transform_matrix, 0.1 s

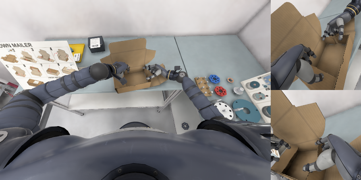R 496 -97 914, -15 93 -33, 98 18 5, 53, tips 26 1 126, 21 94 128, 7 45 65, -10 41 58, -22 41 53. L 453 47 958, 11 -10 -99, -83 53 -15, 36, tips 15 -11 124, 15 -82 125, 6 -43 75, -10 -40 66, -22 -39 59. Base. Head -2 64. Camera 108 -2 1450, 44 -2 -90, -4 -100 0
right matrix: -0.102 0.983 -0.153 0.496 0.316 0.178 0.932 -0.097 0.943 0.047 -0.328 0.914; gripper: 0.053; thumb: 0.026 0.001 0.126; index: 0.021 0.094 0.128; middle: 0.007 0.045 0.065; ring: -0.010 0.041 0.058; little: -0.022 0.041 0.053
left matrix: -0.543 -0.832 0.114 0.453 -0.839 0.534 -0.100 0.047 0.022 -0.150 -0.988 0.958; gripper: 0.036; thumb: 0.015 -0.011 0.124; index: 0.015 -0.082 0.125; middle: 0.006 -0.043 0.075; ring: -0.010 -0.040 0.066; little: -0.022 -0.039 0.059
base: 0.000 0.000 0.000
head: -0.042 1.118

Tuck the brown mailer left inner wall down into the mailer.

right matrix: -0.086 0.983 -0.165 0.494 0.326 0.184 0.927 -0.096 0.942 0.026 -0.336 0.900; gripper: 0.052; thumb: 0.015 0.002 0.126; index: 0.015 0.093 0.127; ring: -0.010 0.042 0.058
left matrix: -0.687 -0.679 0.258 0.436 -0.719 0.686 -0.109 0.065 -0.103 -0.260 -0.960 0.961; gripper: 0.037; thumb: 0.015 -0.012 0.124; index: 0.014 -0.082 0.125; little: -0.021 -0.040 0.059
